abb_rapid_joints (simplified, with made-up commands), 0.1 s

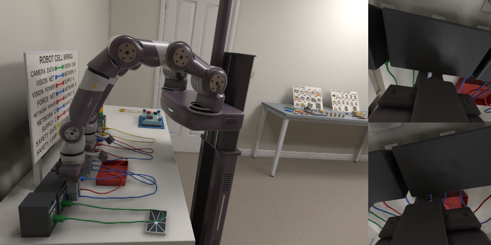R joints -32 63 26 57 1 34 43, 464 68 841, -1 0 -100, -20 -98 0, 15. L joints 6 63 16 77 0 24 -17, 500 235 842, -1 0 -100, -21 -98 0, 15. Torso joints 808. Base. Camera 444 943 1322, -36 -88 -29, -93 34 12
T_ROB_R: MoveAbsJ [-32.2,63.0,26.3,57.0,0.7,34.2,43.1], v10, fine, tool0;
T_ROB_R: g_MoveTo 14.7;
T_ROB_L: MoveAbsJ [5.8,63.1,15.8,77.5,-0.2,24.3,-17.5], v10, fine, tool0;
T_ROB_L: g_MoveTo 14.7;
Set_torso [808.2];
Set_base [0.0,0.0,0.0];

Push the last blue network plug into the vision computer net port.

T_ROB_R: MoveAbsJ [-31.3,64.7,25.0,54.9,0.2,35.5,42.6], v100, fine, tool0;
T_ROB_R: g_MoveTo 0.5;
T_ROB_L: MoveAbsJ [5.3,64.7,14.7,75.0,-0.1,25.8,-17.2], v100, fine, tool0;
T_ROB_L: g_MoveTo 0.1;
Set_base [-0.2,0.0,0.0];
